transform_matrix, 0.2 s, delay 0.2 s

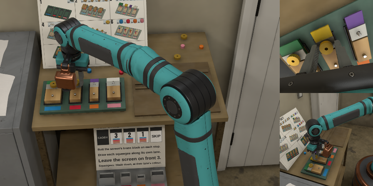R 695 242 53, 0 0 -100, -49 -87 0, 34. Camera -591 485 1211, 68 -26 -69, -37 -93 -1
matrix: 0.875 -0.485 0.003 0.695 -0.485 -0.875 0.003 0.242 0.001 -0.004 -1.000 0.053; gripper: 0.034

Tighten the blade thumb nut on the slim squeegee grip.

matrix: 0.999 -0.052 0.001 0.695 -0.052 -0.999 -0.004 0.242 0.001 0.003 -1.000 0.053
